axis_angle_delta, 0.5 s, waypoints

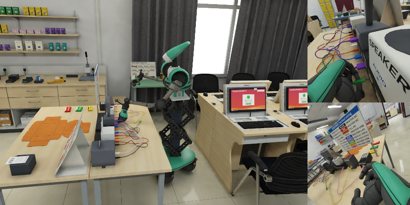R 399 -290 217, -13 90 -41, 99 14 0, 15, tips 17 26 106, 17 68 108, 6 43 74, -10 40 66, -22 39 60. L 610 292 21, 45 6 -89, 12 -99 0, 0, tips 18 -35 106, 19 -56 108, 6 -45 63, -10 -43 55, -22 -42 51. Base. Camera 575 2200 934, -14 -93 -35, -99 14 3

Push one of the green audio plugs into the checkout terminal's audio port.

right position: 0.0 0.0 0.0; index: -0.1 0.0 0.1; middle: 0.0 0.0 0.0; ring: 0.0 0.0 0.0; little: 0.0 0.1 0.0
left position: 0.8 -0.1 0.0; rotation: -0.99 -0.04 -0.15 0.2; gripper: 0.0; thumb: 0.1 -0.8 -0.4; index: 0.2 0.8 -0.5; middle: 0.0 0.0 0.0; ring: 0.0 0.0 0.0; little: 0.0 0.0 0.0
